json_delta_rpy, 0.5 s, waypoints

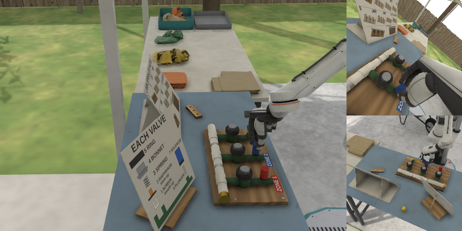R 593 41 951, 0 0 -100, 10 -100 0, 21, tips 20 43 176, 34 85 178, 9 85 177, -14 60 79, -31 60 72. Base. Camera 887 1140 1723, 2 -86 -51, -100 -2 -1

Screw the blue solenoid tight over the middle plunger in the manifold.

{"arm": {"position": {"x": 16.4, "y": -34.3, "z": 0.3}, "rotation": {"roll": 0.0, "pitch": 0.0, "yaw": 0.1}, "grip": 0.11, "thumb": {"thumb_x": 0.3, "thumb_y": -1.8, "thumb_z": -0.3}, "index": {"index_x": 0.2, "index_y": 4.6, "index_z": 0.1}, "middle": {"middle_x": 0.0, "middle_y": 4.5, "middle_z": -0.1}, "ring": {"ring_x": 0.0, "ring_y": -1.0, "ring_z": 0.0}, "little": {"little_x": 0.6, "little_y": 0.0, "little_z": -0.2}}, "base": {"forward": -0.1, "left": 0.0, "turn_left": 0.0}}
